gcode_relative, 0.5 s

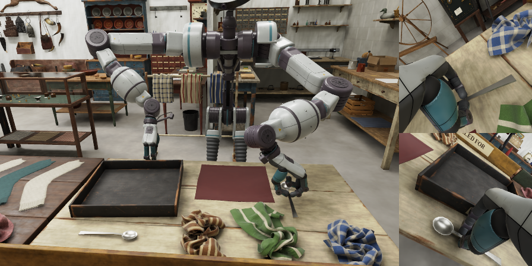R 451 -349 821, 1 0 -100, 100 0 1, 3, tips 21 44 154, 29 67 155, 6 67 155. L 729 234 837, 0 0 -100, 4 -100 0, 0, tips 24 -45 133, 27 -69 135, 8 -55 81. Base. Camera 1575 12 1402, -93 -11 -36, -11 99 -2

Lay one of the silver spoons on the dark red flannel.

T1 G91 G1 X0.1 Y0.2 Z0.8 A0.0 B0.0 C0.0 S0.0
T1 M100 (thumb) 0.1 3.1 -0.9
T1 M100 (index) 0.0 -2.3 -1.1
T1 M100 (middle) 0.0 -1.9 -1.2
T2 G91 G1 X-2.0 Y-1.4 Z1.9 A0.0 B0.0 C-0.8 S0.0
